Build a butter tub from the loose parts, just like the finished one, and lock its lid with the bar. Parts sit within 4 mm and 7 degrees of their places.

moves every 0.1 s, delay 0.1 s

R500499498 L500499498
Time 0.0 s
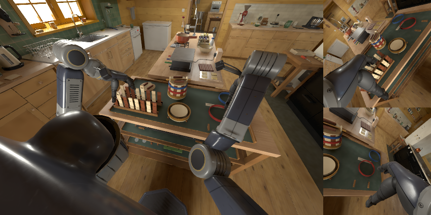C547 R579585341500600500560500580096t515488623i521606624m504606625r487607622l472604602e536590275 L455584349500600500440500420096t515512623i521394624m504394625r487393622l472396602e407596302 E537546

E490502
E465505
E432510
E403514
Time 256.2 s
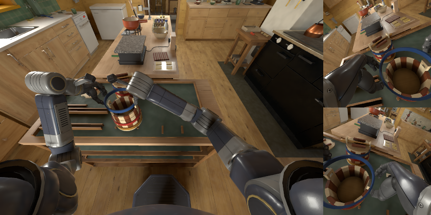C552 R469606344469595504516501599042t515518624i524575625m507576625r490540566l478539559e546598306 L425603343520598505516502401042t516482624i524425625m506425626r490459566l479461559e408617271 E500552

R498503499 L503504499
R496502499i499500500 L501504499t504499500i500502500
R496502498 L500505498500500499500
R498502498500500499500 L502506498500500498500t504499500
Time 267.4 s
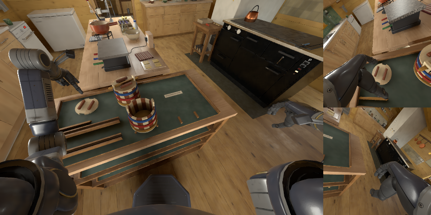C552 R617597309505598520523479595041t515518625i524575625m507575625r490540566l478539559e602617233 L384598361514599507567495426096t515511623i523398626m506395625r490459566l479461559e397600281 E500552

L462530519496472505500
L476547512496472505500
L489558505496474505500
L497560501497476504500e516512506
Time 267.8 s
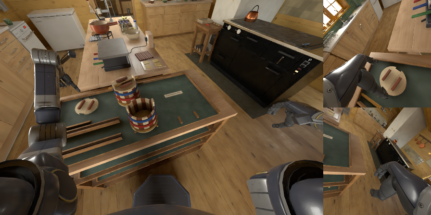C552 R617597309505598520523479595041t515518625i524575625m507575625r490540566l478539559e602617232 L367611370507600504591496460096t515511623i523400626m506395625r490459566l479461559e400595288 E500552

L501557500497479504500e515509507
L501550499497482503500e515505509
L501539499499489502500e512505506
L501526499500496501500
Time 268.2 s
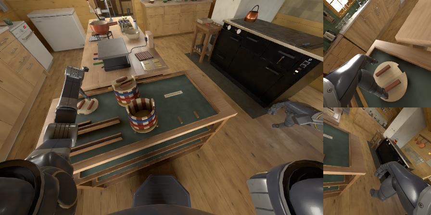C552 R617597309505598520523479595041t515518625i524575625m507575625r490540566l478539559e602617232 L366635370501600500600499491096t515511623i523400626m506395625r490459566l479461559e406599291 E500552

L501513499
hold
hold
hold
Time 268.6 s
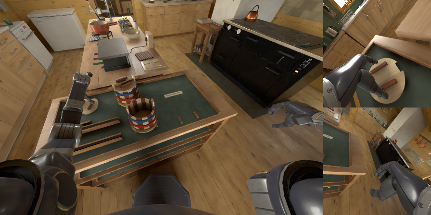C552 R617597309505598520523479595041t515518625i524575625m507575625r490540566l478539559e602617232 L366643370500600500600500494096t515511623i523400626m506395625r490459566l479461559e408601291 E500552

hold
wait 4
L500506499
L500512500
L501512499
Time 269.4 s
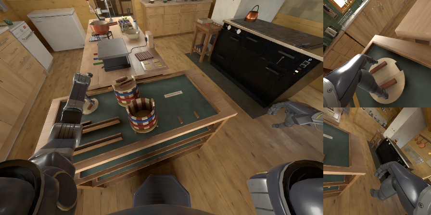C552 R617597309505598520523479595041t515518625i524575625m507575625r490540566l478539559e602617232 L366644370500600500600500494096t515511623i523400626m506395625r490459566l479461559e408601291 E500552

L500508499
hold
hold
hold
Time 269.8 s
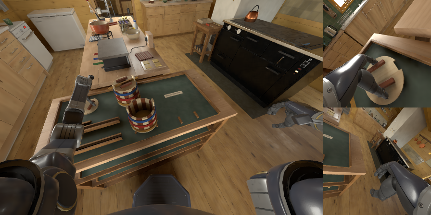C552 R617597309505598520523479595041t515518625i524575625m507575625r490540566l478539559e602617232 L366647370500600500600500494096t515511623i523400626m506395625r490459566l479461559e409602291 E500552

Lt500493501i501501499m500506500
Li501501499
Lt500493500i501499499m500506500
Lt500496500i500493498m500506500
Lt500501500m500506500
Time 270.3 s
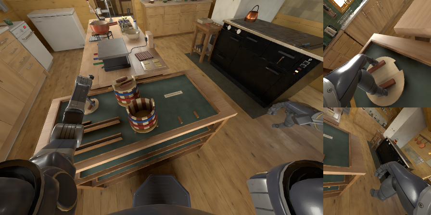C552 R617597309505598520523479595041t515518625i524575625m507575625r490540566l478539559e602617232 L366647370500600500600500494087t515504624i524404627m506402625r490459566l479461559e409602291 E500552

Lm500505500
Lm500501500
Lt500488501i500502501m500504500r500500499l500500499
Lt501477501i500508502m500509500r500500497l501500497
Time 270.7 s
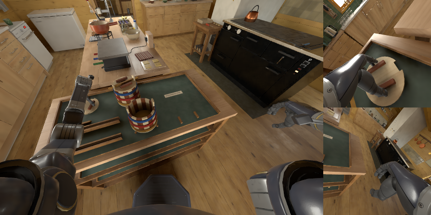C552 R617597309505598520523479595041t515518625i524575625m507575625r490540566l478539559e602617232 L366647370500600500600500494088t515505624i523398625m506406625r490459566l479461559e409602291 E500552

Lt501470500i499512503m500513500
L500499499t500475500m500515499r500500497l501499497
L500497499t500475499i500509501m500518498r500500497l501500497
L500490499l500500498
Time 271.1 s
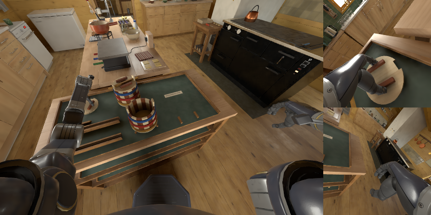C552 R617597309505598520523479595041t515518625i524575625m507575625r490540566l478539559e602617232 L366647370500600500600500494080t515498625i523402627m506405625r490459562l479461556e409602291 E500552

L500479499r500500497l500500498
L500465499i500506501l500500498
L500452499r500499497l500499498
L500444499
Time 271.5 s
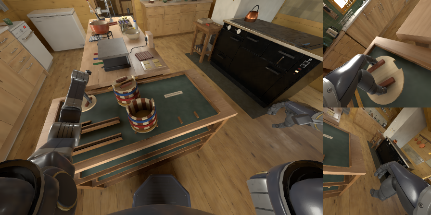C552 R617597309505598520523479595041t515518625i524575625m507575625r490540566l478539559e602617232 L366639370500600500600500494079t516499625i524404627m506406625r491460559l479461554e408600291 E500552

L500442499e491475509
L500443499r499499498l500499499
L500443498
L501447499
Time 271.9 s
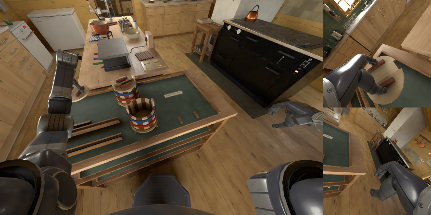C552 R617597309505598520523479595041t515518625i524575625m507575625r490540566l478539559e602617232 L366612370500600500600500494079t516498625i524404627m506406625r490458557l479459552e404590295 E500552

L501454499
L500468499
L500485498
hold
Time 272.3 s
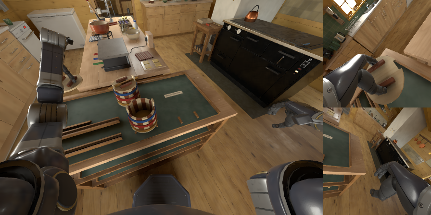C552 R617597309505598520523479595041t515518625i524575625m507575625r490540566l478539559e602617232 L366595370500600500600500494079t516498625i524404627m506406625r490458556l478459551e403580299 E500552

hold
L499499499
hold
hold
Lt499475499r500499499l500499499 B499503503
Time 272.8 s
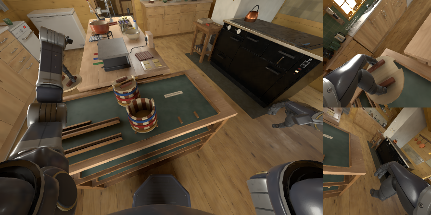C552 R617597309505598520523479595041t515518625i524575625m507575625r490540566l478539559e602617232 L366595370500600500600500494079t516498625i524404627m506406625r490458556l478459551e404579299 E500552

B497513513
B494527527
B490540540
B487550550
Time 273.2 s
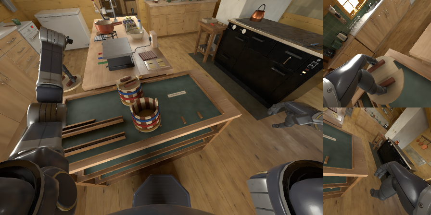C552 R616598308504598520523480595041t515518625i524575625m507575625r490540566l478539559e599617232 L365594370499600500600501494079t515498625i524404627m506405625r490457555l478458551e400579298 E500552

B485556556
B485558559
B485557558
B486552553
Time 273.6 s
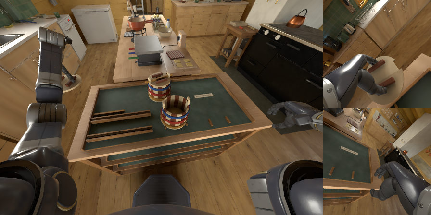C552 R617597308506598520523479595041t515518625i524575625m507575625r490540566l478539559e603617232 L366595370500600500600500494079t515498625i524404627m506405625r490457555l478458550e404579298 E500552

B489543544
B492531532
B495518519
hold
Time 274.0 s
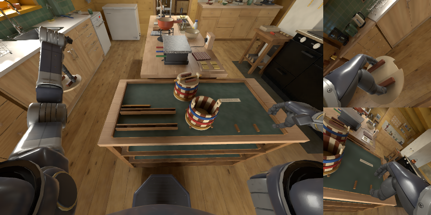C552 R618596309506598520523479595041t515518625i524575625m507575625r490540566l478539559e604617233 L367596370501600500600499494079t515498625i524404627m506405625r490457555l478458550e406579299 E500552

hold
hold
hold
hold
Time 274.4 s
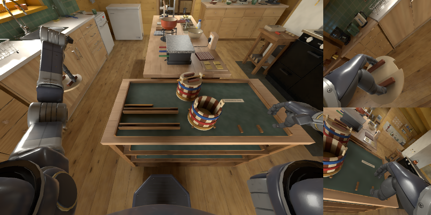C552 R617598309505598520523480595041t515518625i524575625m507575625r490540566l478539559e601617232 L367594370500600500600500494079t515498625i524404627m506405625r490457555l478458550e403579299 E500552

hold
hold
hold
hold
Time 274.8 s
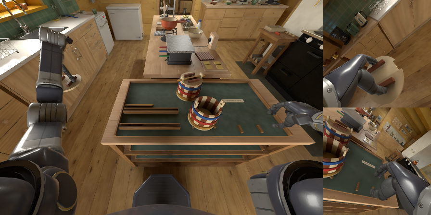C552 R617597309506598520523479595041t515518625i524575625m507575625r490540566l478539559e602617232 L366595370500600500600500494079t515498625i524404627m506405625r490457555l478458550e404579299 E500552

hold
hold
hold
hold
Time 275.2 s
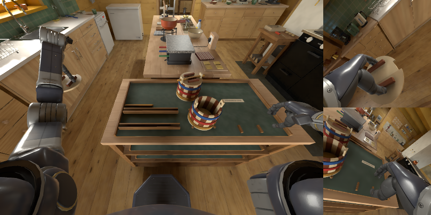C552 R617597309505598520523479595041t515518625i524575625m507575625r490540566l478539559e602617232 L366595370500600500600500494079t515498625i524404627m506405625r490457555l478458550e403579299 E500552

hold
L509493497500503500500
L520488496500506500500
L536491494500509500500
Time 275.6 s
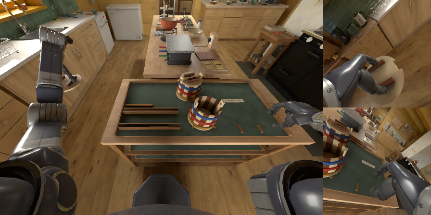C552 R617597309505598520523479595041t515518625i524575625m507575625r490540566l478539559e602617232 L368594370500600500600500493079t515498625i524404627m506405625r490457555l478458550e404580299 E500552

L549496492500511500500
L552499492500511500500
L550499493500510500500e503508499
L544498495500509499500e481484492
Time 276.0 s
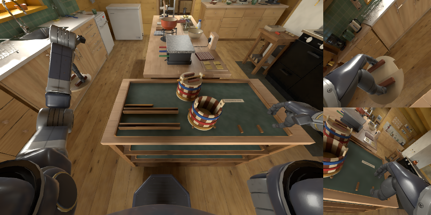C552 R617597309505598520523479595041t515518625i524575625m507575625r490540566l478539559e602617232 L386592368499600501598501478079t515498625i524404627m506405625r490457555l478458550e406587298 E500552

L535499494500507499500e472470490
L528500493499506499500e480473493
L528500494499506499500e490479498
L538499494500507499500e495480501
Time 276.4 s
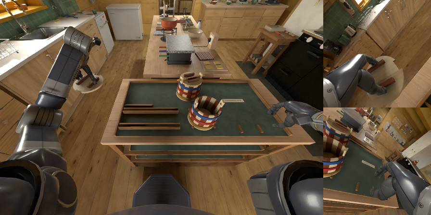C552 R617597309505598520523479595041t515518625i524575625m507575625r490540566l478539559e602617232 L403592366499600500594501466079t515498625i524404627m506405625r490457555l478458550e398579295 E500552

L550499493500510499500e499479504
L556499492500512500500e504478508
L556498491500512500500e508476511
L556498491500511499500e512473513
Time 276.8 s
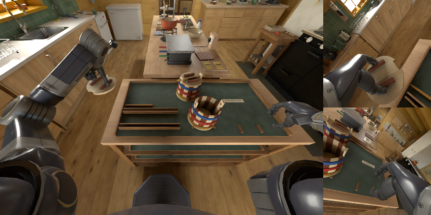C552 R617597309505598520523479595041t515518625i524575625m507575625r490540566l478539559e602617232 L422592363499600500589501454079t515498625i524404627m506405625r490457555l478458550e398570296 E500552

Re500501501 L555499492500511499500e515469513
L555499492500512499500e519468514
L555499492500512499500e522466513
L556498492500512500500e527465513
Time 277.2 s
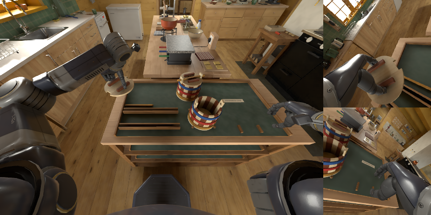C552 R617597309505598520523479595041t515518625i524575625m507575625r490540566l478539559e601617232 L447592360500600500579501439079t515498625i524404627m506405625r490457555l478458550e404558302 E500552

L556498491500511500500e532465512
L555498491500511499500e535471511
L554499492500511499500e536485512
L555499492500512499500e538496513
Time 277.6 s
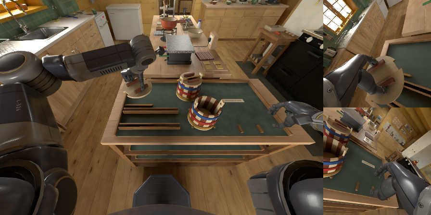C552 R617597309505598520523479595041t515518625i524575625m507575625r490540566l478539559e602617233 L471592357499600500568501426079t515498625i524404627m506405625r490457555l478458550e417543307 E500552

L555499492500512500500e540502513
L555499492500512500500e540501510
L555499491500512499500e541502508
L554499491500511499500e541503505
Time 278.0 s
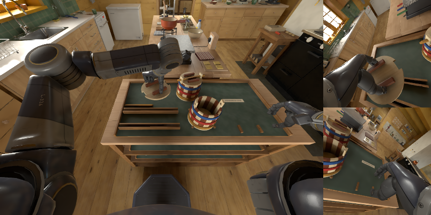C552 R617597309505598520523479595041t515518625i524575625m507575625r490540566l478539559e601617232 L496592354499600500554500416079t515498625i524404627m506405625r490457555l478458550e434542312 E500552

L554499491500511500500e544504503
L554499492500512500500e543503500
L554499492500512499500e543502497
L554499491501511499500e544504494
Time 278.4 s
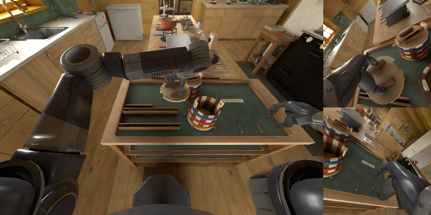C552 R617597309505598520523479595041t515518625i524575625m507575625r490540566l478539559e601617233 L520592350499600500538500408079t515498625i524404627m506405625r490457555l478458550e453543314 E500552

L555499491501511500500e545503490
L554499491500512500500
L554499491500512499500
L552504492501512499500
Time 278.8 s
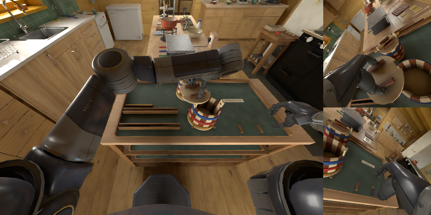C552 R617597309505598520523479595041t515518625i524575625m507575625r490540566l478539559e601617233 L544592347499600500522500402079t515498625i524404627m506405625r490457555l478458550e472544310 E500552

L548509493501512499500
L531518495500511499500
L512523497500508499500
L499518499500504499500
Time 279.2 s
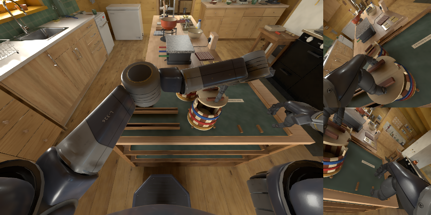C552 R616597309505598520523479595041t515518625i524575625m507575625r490540566l478539559e601617233 L564597345499600500504500400079t515498625i524404627m506405625r490457555l478458550e487550304 E500552

hold
hold
L500498498
hold
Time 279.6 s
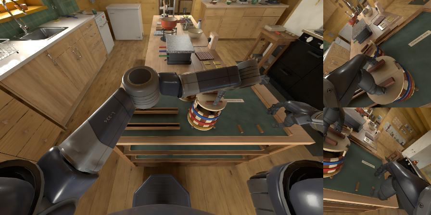C552 R617597309505598520523479595041t515518625i524575625m507575625r490540566l478539559e601617232 L565601345500600499501499400079t515498625i524404627m506405625r490457555l478458550e486552304 E500552

L499499499
hold
hold
hold
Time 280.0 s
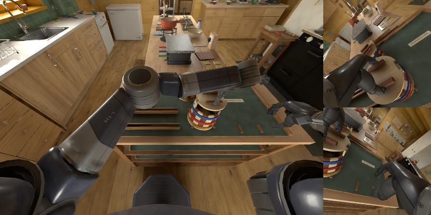C552 R617597309505598520523479595041t515518625i524575625m507575625r490540566l478539559e601617233 L565601345500600499501499400079t515498625i524404627m506405625r490457555l478458550e486552305 E500552

hold
L499501498501500505500
L499503498502500509500
L499505497501500508500
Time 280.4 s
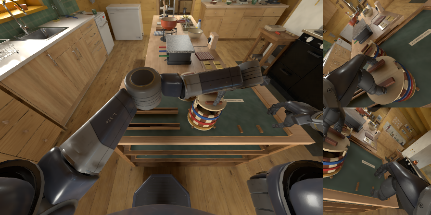C552 R617597309505598520523479595041t515518625i524575625m507575625r490540566l478539559e601617233 L565602344495600500501500400079t515498625i524404627m506405625r490457555l478458550e488552304 E500552

L499505498501500504500
L500504499
L501503500
L501503499500500498500
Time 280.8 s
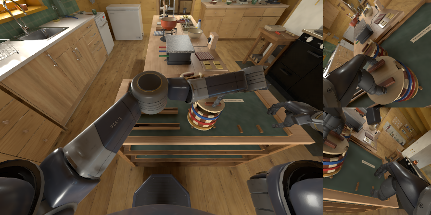C552 R616597309505598520523479595041t515518625i524575625m507575625r490540566l478539559e601617233 L565604345490599501501501400079t515498625i524404627m506405625r490457555l478458550e492554301 E500552

L499504498500500496500
L496505499500500495500
L495505499500500495500
hold
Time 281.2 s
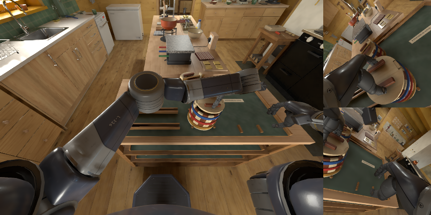C552 R616597309505598520523479595041t515518625i524575625m507575625r490540566l478539559e601617233 L565607345495600501501501400079t515498625i524404627m506405625r490457555l478458550e489555303 E500552

hold
hold
hold
hold
